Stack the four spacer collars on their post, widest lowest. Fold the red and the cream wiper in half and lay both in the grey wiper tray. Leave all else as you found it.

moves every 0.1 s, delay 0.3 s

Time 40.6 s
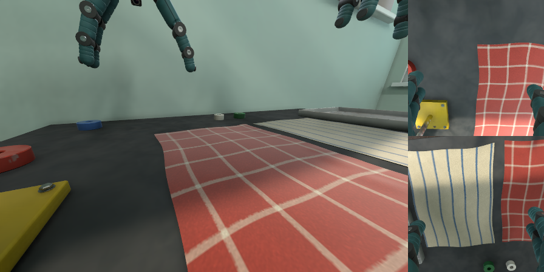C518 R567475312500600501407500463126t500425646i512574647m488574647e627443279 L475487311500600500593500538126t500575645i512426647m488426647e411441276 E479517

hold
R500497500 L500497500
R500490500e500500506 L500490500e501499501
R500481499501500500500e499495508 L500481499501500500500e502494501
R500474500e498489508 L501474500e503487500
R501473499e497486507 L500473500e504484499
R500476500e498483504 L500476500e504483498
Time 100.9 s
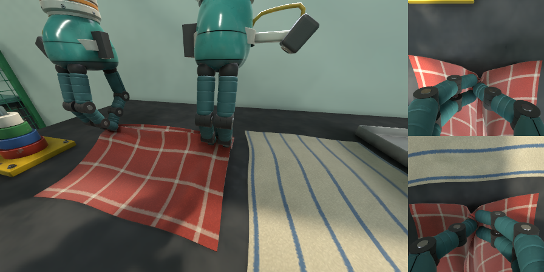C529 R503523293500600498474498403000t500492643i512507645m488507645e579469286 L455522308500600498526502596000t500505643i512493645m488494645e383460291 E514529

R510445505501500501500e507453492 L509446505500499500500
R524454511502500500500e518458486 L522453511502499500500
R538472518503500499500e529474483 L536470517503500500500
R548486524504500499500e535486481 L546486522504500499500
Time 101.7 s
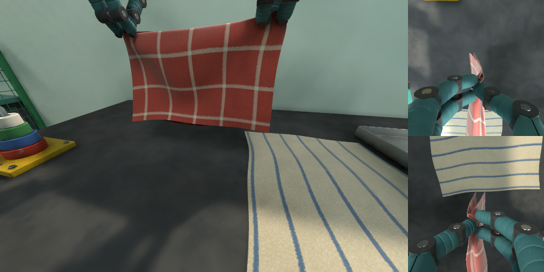C529 R518488300500600503474503403000t500492643i512507645m488507645e589442279 L469488315501600502526497597000t500505644i512494645m488494645e398448301 E514529

R552501525505500498500 L551501525506499498500
R552501525505499498500 L551502525506499498500
R553501525506499498500 L552502524506500498500
R552501525506500498500 L551502524506500498500i500508497
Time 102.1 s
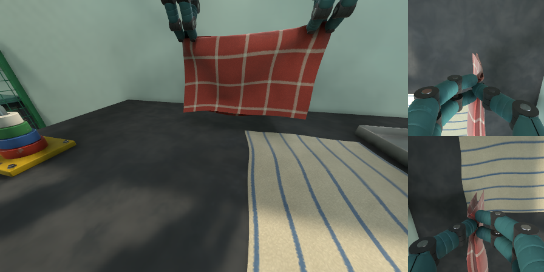C529 R542488314503599511475512404000t500492643i512507645m488507645e604444271 L494488327502599511525489596000t500504643i512494645m488494646e419450312 E514529

R551502525505500498500 L551502525506499498500
R551502525505499498500 L551502525506499498500
R550502524505499498500 L550502524506500498500
R550501523505500498500 L548501523506500498500m500508496
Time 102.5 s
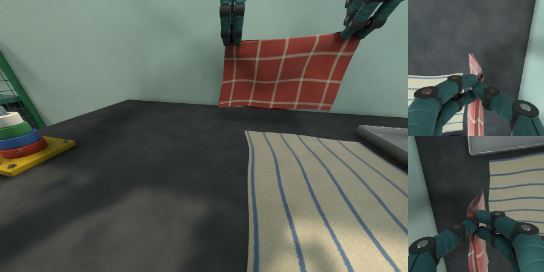C529 R564489326505598519476520405000t500492643i512507645m488507645e614446263 L516488338504598518524481595000t500504643i512494645m488494646e440450315 E514529

R541501519505500499500 L540501520506500498500
R529500514504500499500 L528501515
R516500508 L516501509503500499500
R506500503i500493497
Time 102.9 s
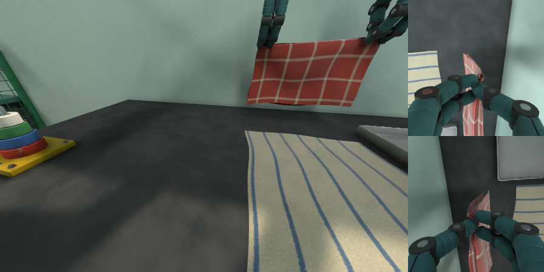C529 R583489336506597525478526406000t500492643i512507645m488507645e618448258 L535489347505597524522475594000t500504643i512494646m488494645e462449313 E514529

hold
L499500501
hold
hold
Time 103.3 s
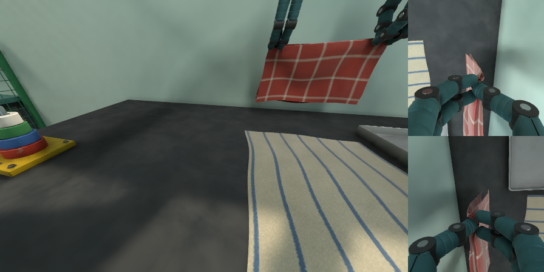C529 R591489340507596528478529407000t500492643i512507645m488507645e620449257 L543489351506596528522471593000t500504643i512494646m488494645e470449310 E514529

hold
B500499500
B499496500
B498491500
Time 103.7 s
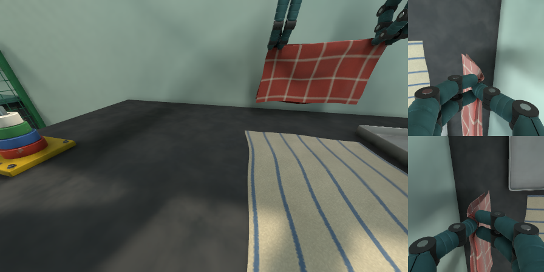C529 R591490340507596528478529407000t500492643i512507645m488507645e620449257 L543489352507596529522470593000t500504643i512494646m488494645e470449310 E514529

B497486500
B496482500
B496479500
B495475501
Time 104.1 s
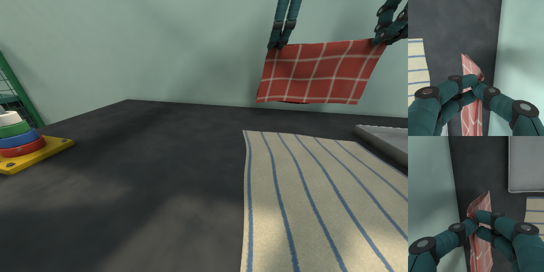C529 R591489340507596528478529407000t500492643i512507645m488507645e619449257 L543489352507596529522471593000t500504643i512494646m488494645e470449310 E514529

B494471501
B493468500
B492466500
B492465500
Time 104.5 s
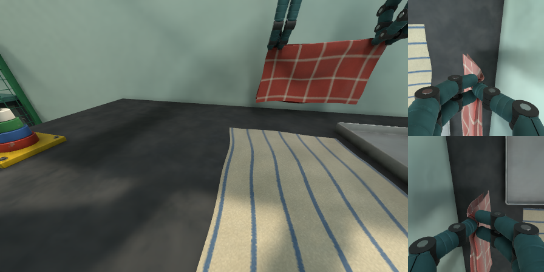C529 R591489340507596528478529407000t500492643i512507645m488507645e619449257 L543489352507596529522471593000t500504643i512494646m488494645e469449311 E514529

B492463501
B492462501
B492462500
B492462500
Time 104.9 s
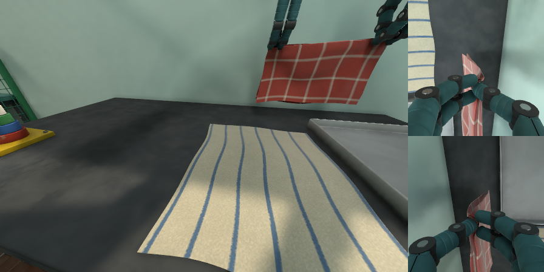C529 R591489340507596528478529407000t500492643i512507645m488507645e620449257 L543489352507596529522470593000t500504643i512494646m488494645e470449310 E514529

B492463500
B493465501
B493467500
B493469500
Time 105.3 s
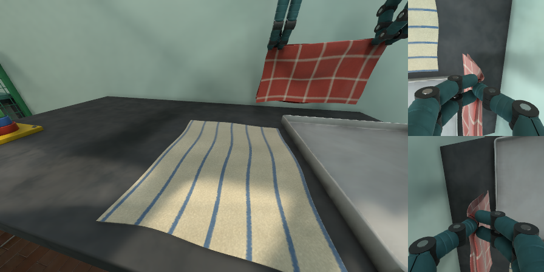C529 R591489340507596528478529407000t500492643i512507645m488507645e620449257 L543489352507596529522470593000t500504643i512494646m488494645e470449310 E514529

B494472500
B495475501
B496479501
B496484500
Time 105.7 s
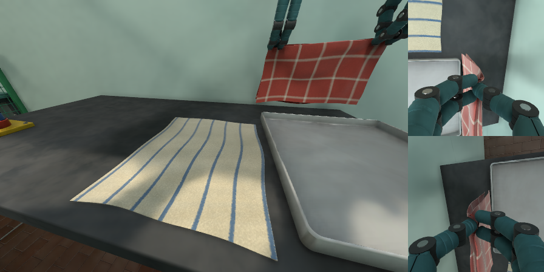C529 R591490340507596528478529407000t500492643i512507645m488507645e620449257 L543489352507596529522471593000t500504643i512494646m488494645e470449310 E514529

B497488500
B498492500
hold
hold
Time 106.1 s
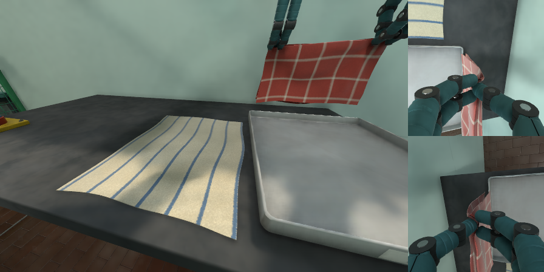C529 R591490340507596528478529407000t500492643i512507645m488507645e619449257 L543489352506596529522471593000t500504643i512494646m488494645e469449311 E514529

hold
hold
hold
hold
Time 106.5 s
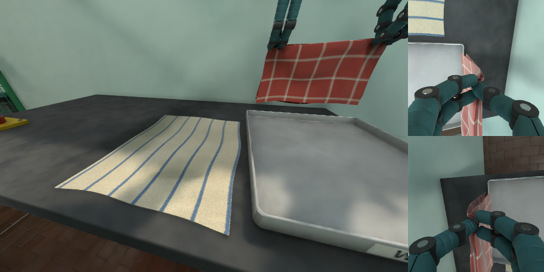C529 R591489340507596528478529407000t500492643i512507645m488507645e620449257 L543489352507596529522471593000t500504643i512494646m488494645e470449310 E514529

hold
hold
hold
hold
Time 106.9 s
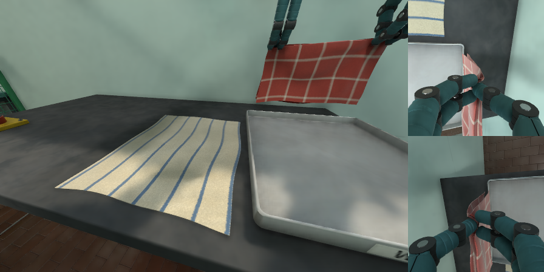C529 R591489340507596528478529407000t500492643i512507645m488507645e620449257 L543489352507596529522470593000t500504643i512494646m488494645e470449310 E514529

R503506506 L503506506
R505514511500499500500 L505514509
R504528504 L503528503
R500537493 L499538491
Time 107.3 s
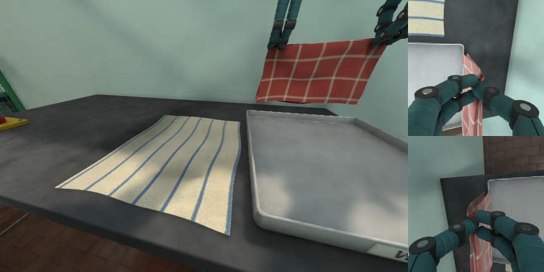C529 R591490340507596529478529407000t500492643i512507645m488507645e620449257 L543489352507596529522470593000t500504643i512494646m488494645e470449310 E514529

R496539480499500500500 L495539479499499500500
R492536472498500500500 L493535471497499500500
R492534468498500501500 L492534468497500500500
R492533468498500501500 L492533468497501501500
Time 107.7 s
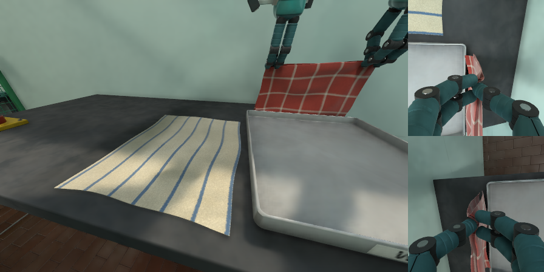C529 R592502340507596528479529407000t500492643i512507645m488507645e621454257 L543502351506596529522471593000t500504643i512494646m488494645e470454311 E514529

R493530470497500501500 L492530470497500501500
R494528473497500501500 L493528472497500501500
R494526474497500501500 L492526474496500501500
R494525475496500501500 L492525475496500501500
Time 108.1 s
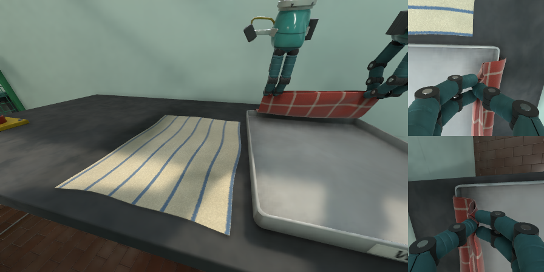C529 R589517326506597525478526406000t500492643i512507645m488507645e626458249 L540517338506597525522474594000t500504643i512494646m488495645e464463314 E514529

R496522476 L493521476
R496519478498500500500 L494517478498500500500
R496513481e504499491 L494513481
R497509484 L494510485
